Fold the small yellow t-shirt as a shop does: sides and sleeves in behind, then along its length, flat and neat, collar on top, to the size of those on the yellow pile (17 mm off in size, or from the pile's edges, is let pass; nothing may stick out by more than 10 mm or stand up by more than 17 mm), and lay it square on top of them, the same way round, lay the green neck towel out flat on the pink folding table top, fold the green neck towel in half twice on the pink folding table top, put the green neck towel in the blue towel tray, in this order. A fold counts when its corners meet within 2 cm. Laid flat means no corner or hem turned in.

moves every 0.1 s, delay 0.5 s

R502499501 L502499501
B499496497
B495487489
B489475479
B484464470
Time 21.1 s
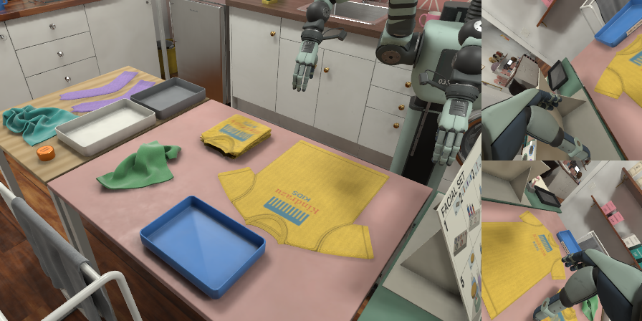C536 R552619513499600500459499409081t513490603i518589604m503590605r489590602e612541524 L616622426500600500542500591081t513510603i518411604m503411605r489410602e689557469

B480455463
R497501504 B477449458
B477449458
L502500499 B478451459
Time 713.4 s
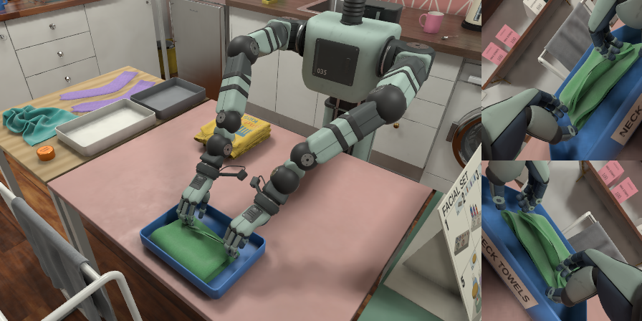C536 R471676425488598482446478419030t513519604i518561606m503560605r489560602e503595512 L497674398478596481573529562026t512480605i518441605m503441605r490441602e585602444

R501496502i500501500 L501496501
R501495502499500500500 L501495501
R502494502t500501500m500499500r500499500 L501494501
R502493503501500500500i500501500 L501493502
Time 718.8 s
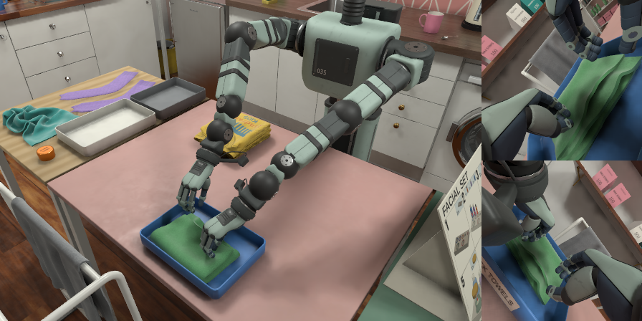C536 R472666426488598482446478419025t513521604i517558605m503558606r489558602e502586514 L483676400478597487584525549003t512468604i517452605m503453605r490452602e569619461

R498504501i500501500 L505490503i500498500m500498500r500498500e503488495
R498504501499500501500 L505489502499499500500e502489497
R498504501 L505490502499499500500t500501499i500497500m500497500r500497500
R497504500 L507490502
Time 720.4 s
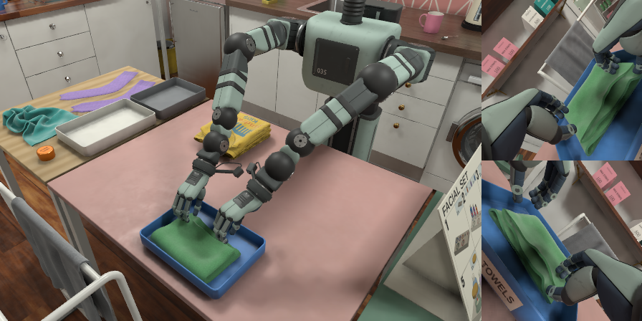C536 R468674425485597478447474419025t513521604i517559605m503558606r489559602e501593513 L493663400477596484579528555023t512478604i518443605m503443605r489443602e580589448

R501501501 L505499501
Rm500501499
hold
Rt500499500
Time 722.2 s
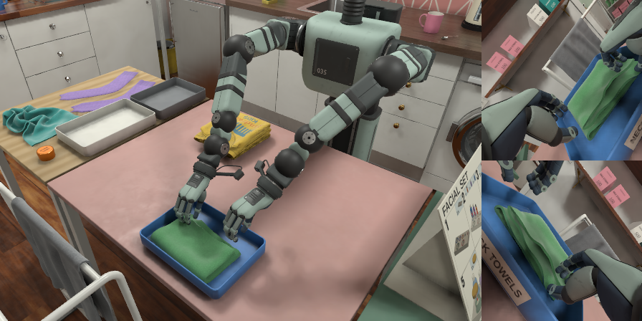C536 R468676426484596475449471419022t513524604i517558605m503558606r489554602e500594514 L498663401477596482576529558030t512482604i518439605m503439605r489439602e584585447

R501500502499499501500t500502500r500499500
Ri500499500r500499500
Ri500498500m500499500r500498500
Rm500498500
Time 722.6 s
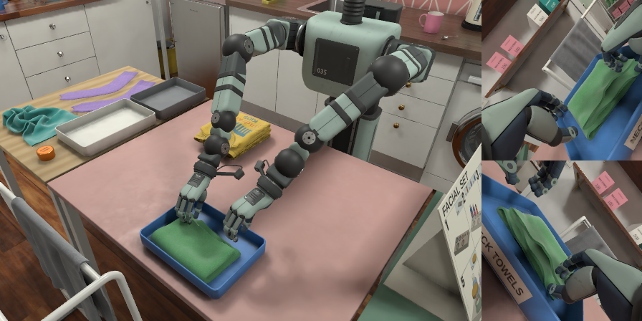C536 R469676426484595473452469418020t513524604i517557605m503558605r489553602e499594515 L498663401477596482576529558030t512482604i518439605m503439605r489439602e584585447

Rt500501500
Rr500499500
R501498501r500499500
R501497501
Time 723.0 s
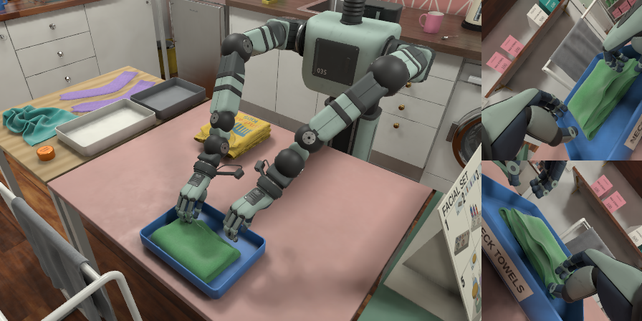C536 R469676426484594472453467418017t513526604i517555605m503556606r489551602e499594515 L498663401477596482576529558030t512482604i518439605m503439605r489439602e584585447

R501495501r500499500
R501494502m500499500
R501493502
R501492501
R501490501t499500500
R502489501t499498500r500503500
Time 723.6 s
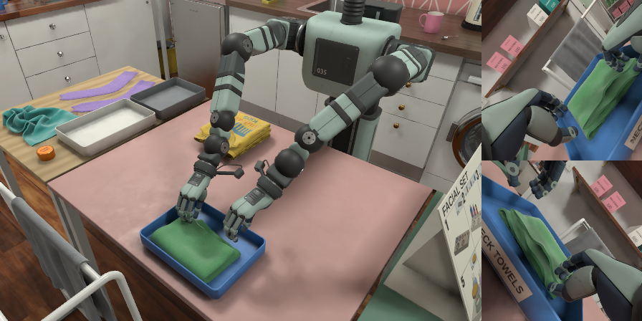C536 R469675426484595472453467418016t513527604i517555605m503555606r489550602e499594515 L498663401477596482576529558030t512482604i518439605m503439605r489439602e584585447

R502489502t500496500i500502500m500502500r500507500
R503488502501501500500t500495500i500503500m500503500r500508500
R503488502
R503488502500501499500t500496500i500503500m500503500r500505500
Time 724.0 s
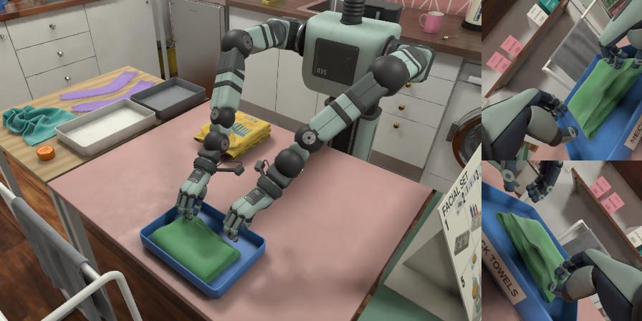C536 R469673426484594472453467418015t513527604i517554605m503554606r489549602e499591515 L498663401477596482576529558030t512482604i518439605m503439605r489439602e584585447

R503489502500502499500
R502490502501502500500t500496500i500503500m500503500r500504500
R503493502
R502496501t500498500
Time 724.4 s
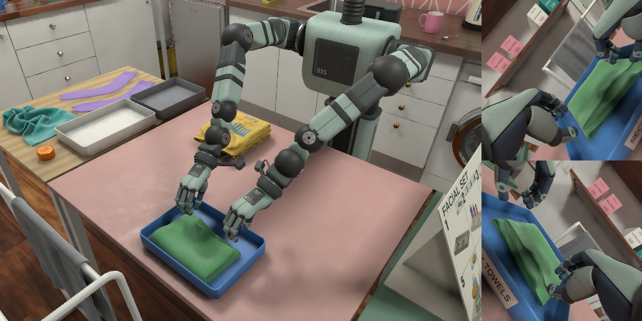C536 R470667426484595473452468418022t513522604i517557605m503557606r489556602e499586516 L498663401477596482576529558030t512482604i518439605m503439605r489439602e584585447

hold
hold
hold
R501501498502501498500
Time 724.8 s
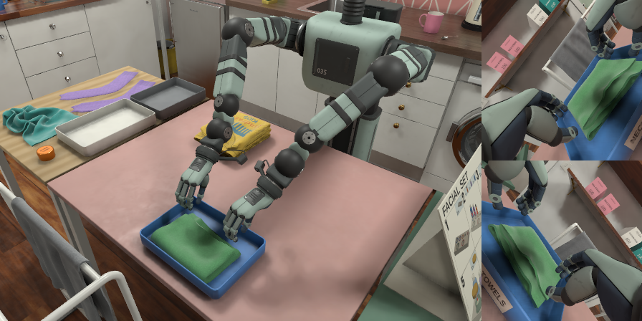C536 R470664427484595474450469419028t513519604i517559605m503559606r489560602e500583516 L498662401477596482576529558030t512482604i518439605m503439605r489439602e584585447

R502503496505501497500i500501500m500501499
R503505494507501496500
R503505494507501495500t500499500m500501500
R503505494507501495500
R503506495507502496500
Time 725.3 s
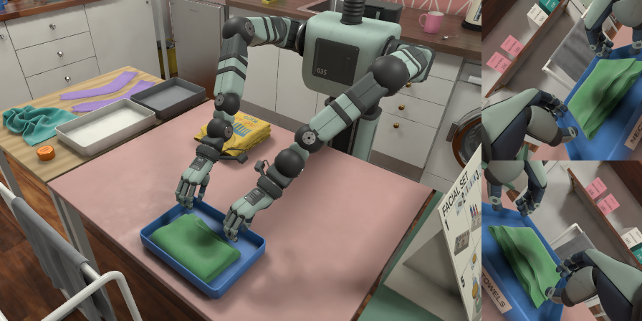C536 R471663427484595474450470419030t512518604i517560605m503560606r489561602e500583516 L498663401477596482576529558030t512482604i518439605m503439605r489439602e584585447

R504507496506502497500
R504507496505501497500
R503508498504500497500
R504508499503500498500
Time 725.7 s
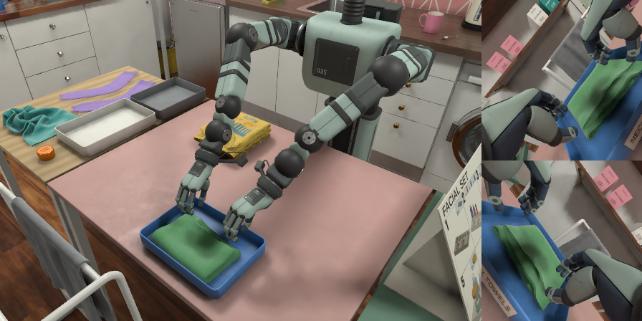C536 R472666424490598484447482417031t512518604i517561605m503561605r489561602e504588512 L498663400477596482576529558030t512482604i518439605m503439605r489439602e584585447

R503509499502500499500
R503508500502500499500
R503506501
R503503502
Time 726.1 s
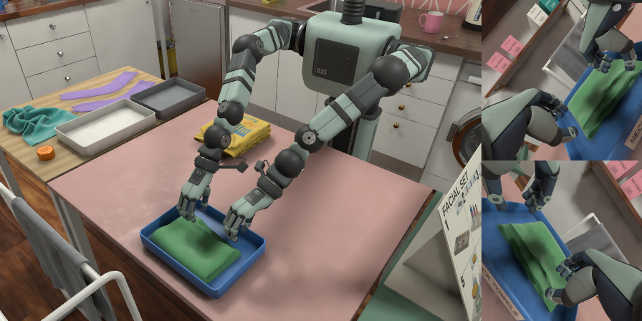C536 R473669421496600493445492417031t512517604i517561605m503561605r489561602e508596509 L498663401477596482576529558030t512482604i518439605m503439605r489439602e584585447

R503500503
R503499504
R502499504
R502499504
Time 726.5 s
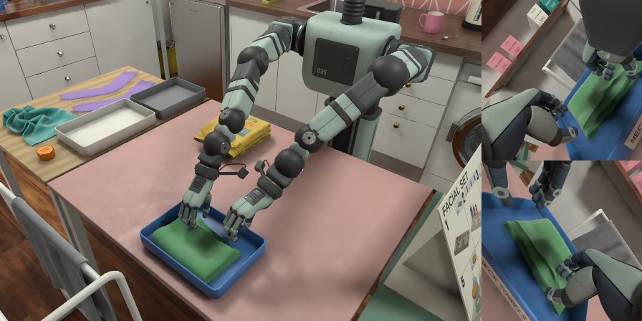C536 R474673421498600497445496417031t512517604i517561605m503561605r489561602e511601507 L498663401477596482576529558030t512482604i518439605m503439605r489439602e584585447

R503499504
R503498504
R503499504
R502499504
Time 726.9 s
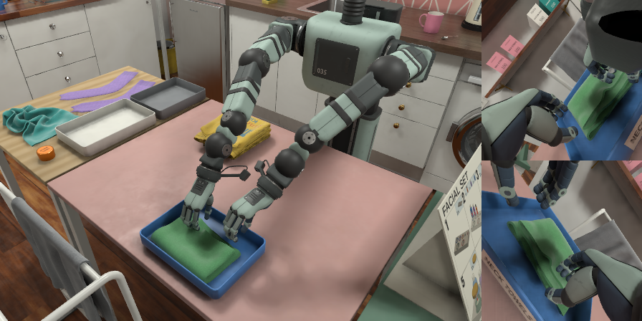C536 R475674421498600497445496417031t512517604i517561605m503561605r489561602e511602507 L498663401477596482576529558030t512482604i518439605m503439605r489439602e584585447

R502499504
R502499504
hold
hold
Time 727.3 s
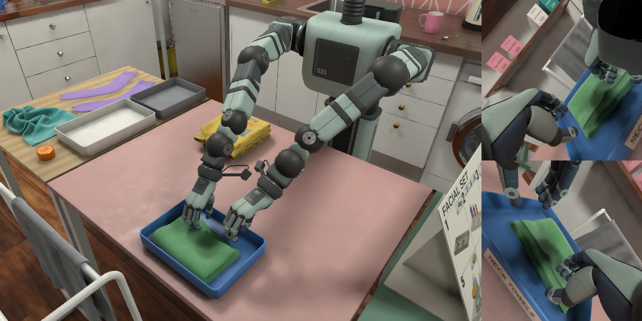C536 R476674421498600497445496417031t512517604i517561605m503561605r489561602e511600507 L498663401477596482576529558030t512482604i518439605m503439605r489439602e584585447

hold
hold
R501499503t500501500i500499500m500499500r500499500
Rt500503500r500496500
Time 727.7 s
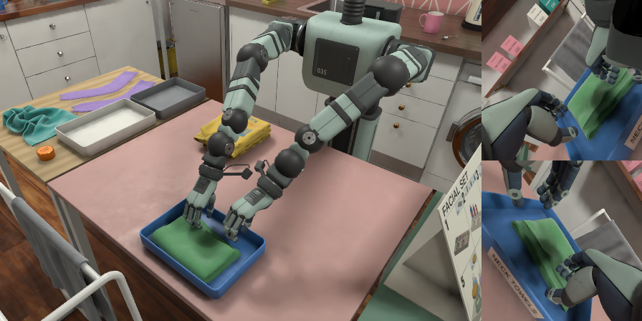C536 R477674422498600497445496417031t512517604i517561605m503561605r489561602e510598508 L498663401477596482576529558030t512482604i518439605m503439605r489439602e584585447

R502498503t500501500m500498500r500498500
Rt500502500i500499500r500497500
Rt500502500i500498500r500496500
R501499502t500499500i501500500r501500500
Rt500502500i500499500m500499500r500498500
R502499503t500501500i500499500r500502500
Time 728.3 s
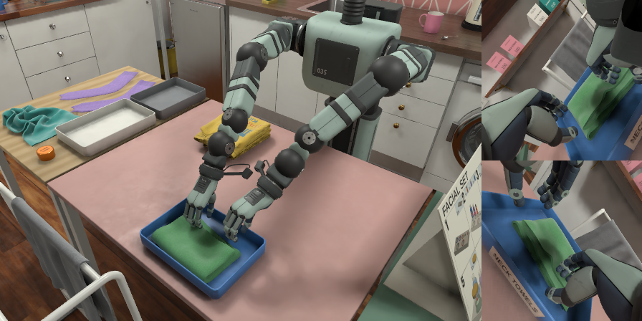C536 R477674422498600497445496417029t512519604i517561605m503561605r489559602e510598508 L498663401477596482576529558030t512482604i518439605m503439605r489439602e584585447

Rt500503500r500499500
Ri500498500m500499500r500497500
Rt500499500i500499500r500501500
Rt500499500
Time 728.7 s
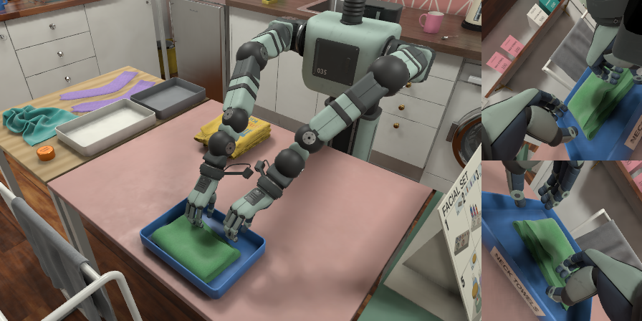C536 R477674422498600497445496417028t512520604i518560605m503560605r490557602e510597508 L498663401477596482576529558030t512482604i518439605m503439605r489439602e584585447

hold
hold
R501497502
R500495502
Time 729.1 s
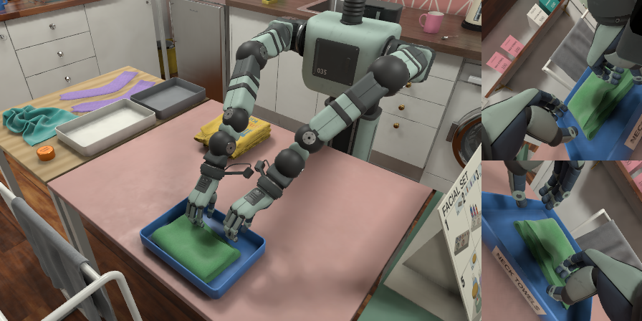C536 R477674423498600497445496417024t513522604i517558605m503559605r490556602e510597508 L498663401477596482576529558030t512482604i518439605m503439605r489439602e584585447

R500493502
R500493502
R500493502
R499492502499500500500t500499500
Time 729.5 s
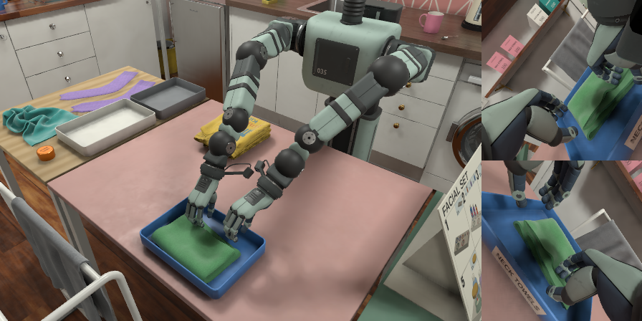C536 R477674423498600497445496417025t512521604i517558605m503558605r489558602e510597508 L498663401477596482576529558030t512482604i518439605m503439605r489439602e584585447

R499491502498500501500
R498491503498500502500i500501500m500501500r500501500
R497492505497499502500
R496492506495499503500t500499500r500501500
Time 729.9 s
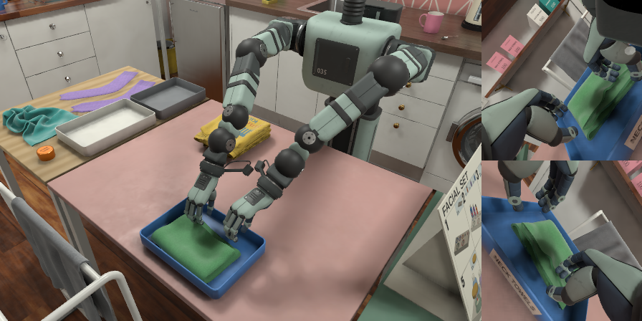C536 R477671423498600497445496417025t512521604i517558605m503558605r489558602e509595508 L498663401477596482576529558030t512482604i518439605m503439605r489439602e584585447

R494492507493499504500r500501500
R494492507492499505500t500499500i500501500m500501500r500501500
R495493507492499505500r500501500
R495494507492499505500t500499500i500501500m500501500r500501500
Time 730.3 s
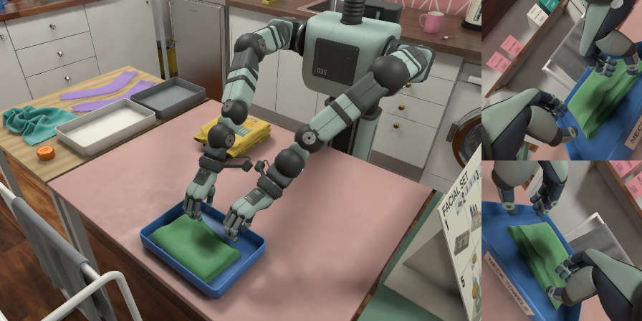C536 R476668423496600494445492417026t512520604i517559605m503559605r489559602e507591510 L498663400477596482576529558030t512482604i518439605m503439605r489439602e584585447

R494495506493499505500i500501500
R495496506494499504500
R498497504496499502500 L501499501
hold
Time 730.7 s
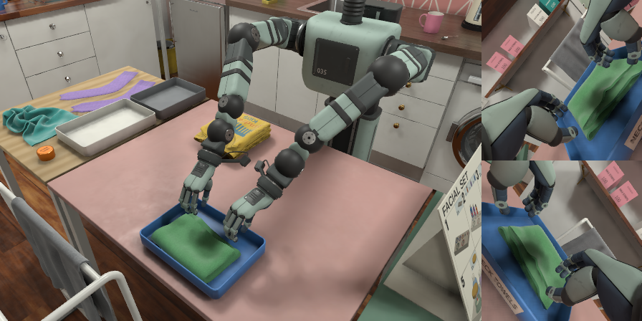C536 R473665425489598482447479418028t512519604i517560605m503560605r489560602e503585514 L498662401477596482576529558030t512482604i518439605m503439605r489439602e584585447

hold
R499500501501497500500t500499500i500501500m500501500r500501500
R497500502501494500500t500498500m500502500r500502500
R496500503501493499500i500501500
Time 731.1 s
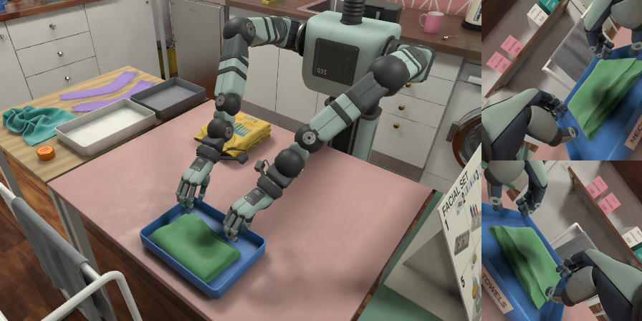C536 R471663427484595474450469419029t512519604i518561605m503560605r489561602e500583516 L498663401477596482576529558030t512482604i518439605m503439605r489439602e584585447

R495501503501493499500i500501500
R496502502501492499500t501498500i500501500m500501500r500501500
R496502502501491499500i500501500
R496501502501491499500i500502500m500502500r500502500
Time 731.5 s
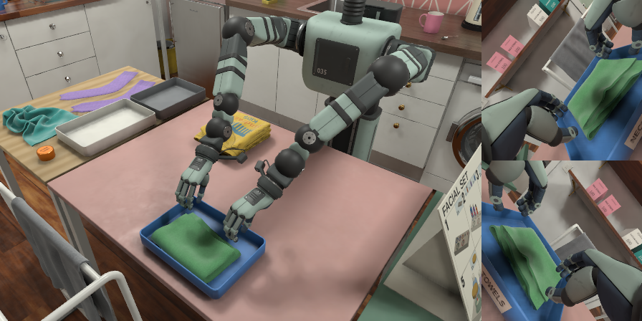C536 R470664427485595474454470417031t512518604i518561605m503561606r489561602e499583517 L498662400477596482576529558030t512482604i518439605m503439605r489439602e584585447

R496502503501491500500t500499500
R497503502501491500500t500498500i500502500m500502500r500502500
R497503501502491499500
R498504501502491499500t500497500i500502500m500502500r500502500
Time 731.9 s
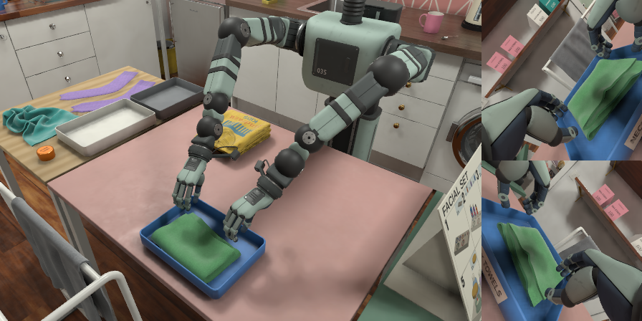C536 R468664427489596474462471412033t512516604i518562605m503562606r489563602e497584518 L498662401477596482576529558030t512482604i518439605m503439605r489439602e584585447

R499504501502490499500t500498500i500501500m500501500
R499505501502490500500t500497500i500503500m500503500r500503500
R499506500502491500500t500499500i500501500m500501500r500501500
R499507500502492500500t500497500i500503500m500503500r500503500
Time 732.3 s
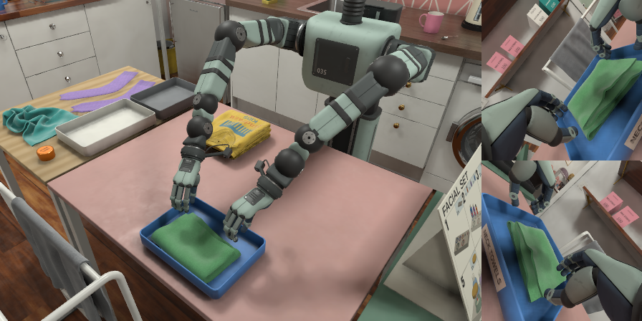C536 R466666428494597475476474406037t513515604i518564605m503565606r489565602e494588520 L498662401477596482576529558030t512482604i518439605m503439605r489439602e584585447

R500507500502492500500t500499500i500501500m500501500r500501500
R501506501501494500500t500497500i500503500m500502500r500502500
R501505502501497500500
R501505502500499500500
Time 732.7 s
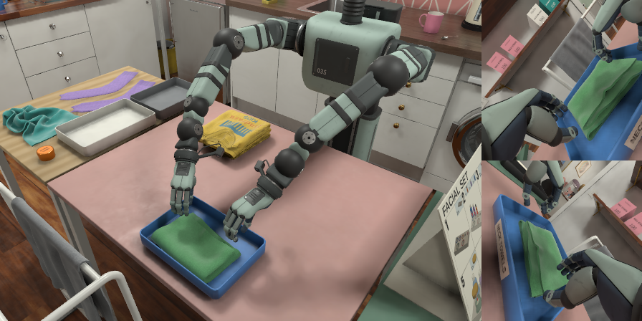C536 R465669428498597478490478403042t513512604i518567605m503567606r489567602e493594520 L498662401477596482576529558030t512482604i518439605m503439605r489439602e584585447

R502505501500499500500
R501505501
R501504501
R502504502500499500500
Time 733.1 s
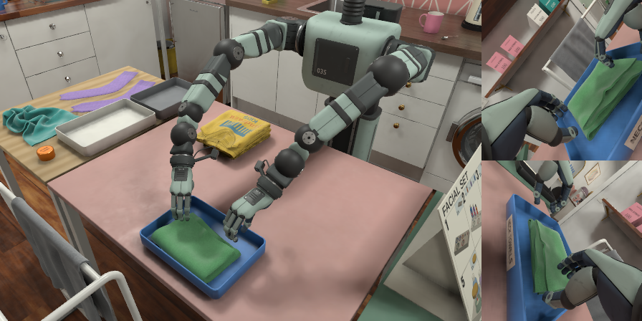C536 R465672427499598480499480402046t512510604i518568605m503568606r489569602e493599519 L498663401477596482576529558030t512482604i518439605m503439605r489439602e584585447

R502502502
R502502502
R502502502
hold
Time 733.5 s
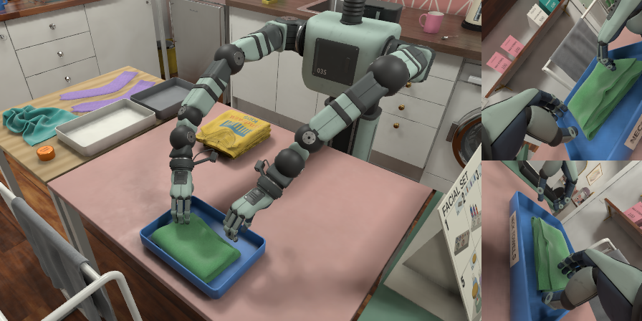C536 R465674427500598480500480402048t512509604i518570605m503569606r489569602e493603519 L498662401477596482576529558030t512482604i518439605m503439605r489439602e584585447

hold
hold
hold
hold
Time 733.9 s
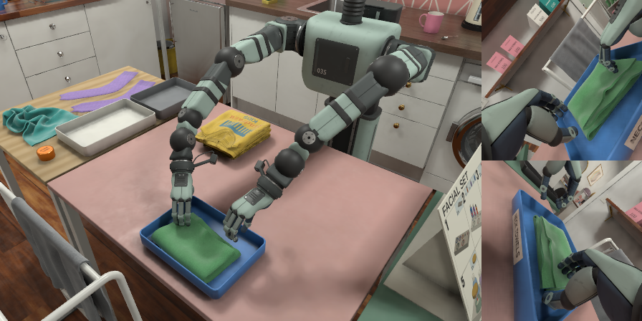C536 R465676427500598480501480402048t512509604i518570605m503569606r489569602e494606519 L498662401477596482576529558030t512482604i518439605m503439605r489439602e584585447

R502499502m501501499
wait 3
R502499502498500500500t500501500i500499500m500499500
R501498502496499500500t500502500i500498500r500499500
R500498503495499500500t500504500m499500501r500497500
R501498502495499500500m499500501r500495500
R501498502496498500500t500502500i500498500m500497500r500499500
R501498502496498500500t500502500m500499500r500497500
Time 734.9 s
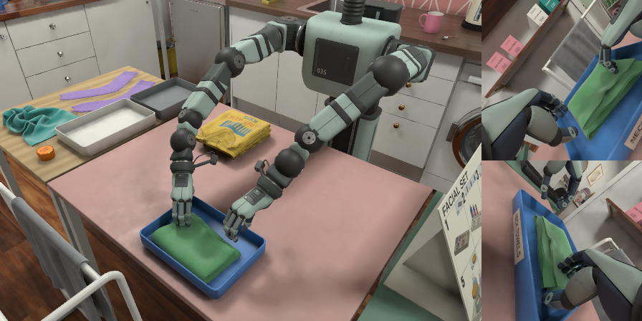C536 R465676427500598480501480402048t512509604i518570605m504570605r489569602e493605519 L498662401477596482576529558030t512482604i518439605m503439605r489439602e584585447

R500498501497498500500t500501500m500499500r500500499
R501499501498498500500t500502500i500497500m500496500r500499500
R501499501499498500500t500502500i500498500m500499500r500497500
R501498501499498500500t500501500i500499500m500499500r500499500
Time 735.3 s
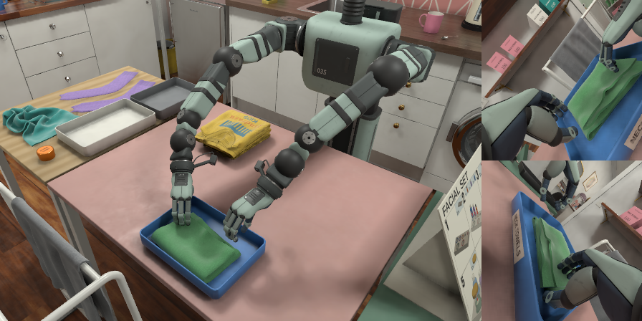C536 R465676427500596473502473404044t513512604i518568605m503569605r489566602e492606521 L498662401477596482576529558030t512482604i518439605m503439605r489439602e584585447

R501498501499498500500t500502500i500498500m500497500r500498500
Rt500502500m500498500r500497500
R502497502r500496500
R502495501t500502500i500498500m500499500r500496500
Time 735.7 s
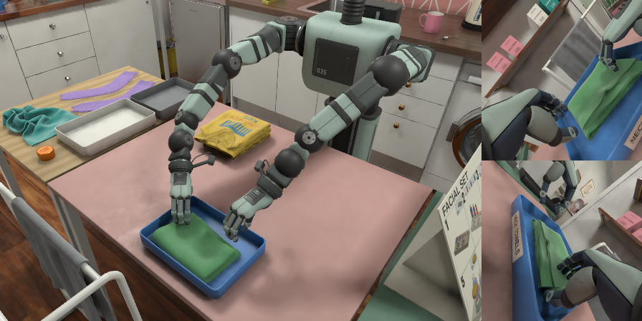C536 R465676427501595470505470405041t513513604i518566605m503567605r489565602e491608522 L498662401477596482576529558030t512482604i518439605m503439605r489439602e584585447

R502495502t500502500r500497500
R503496502t500502500i500498500m500499500
R502496502t500501500m500499500r500501500
R502496501t500503500i500496500m500495500r501500500
